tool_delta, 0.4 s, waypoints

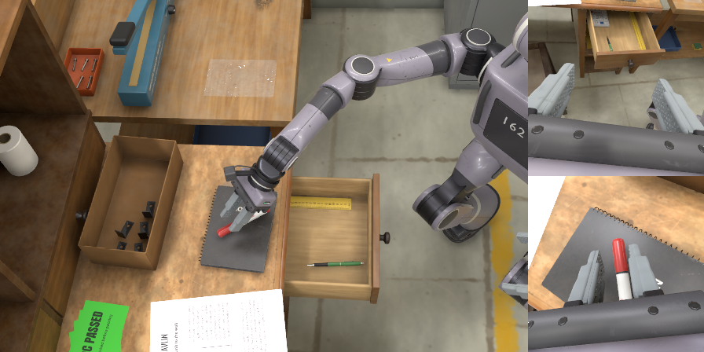R -182 1342 688, -59 73 -36, -50 3 87, 32. L 374 1152 480, -73 57 38, 40 -8 91, 94. Camera 1534, -7 86 51, 100 8 0

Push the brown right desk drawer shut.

R407409415484500515468 L500500500
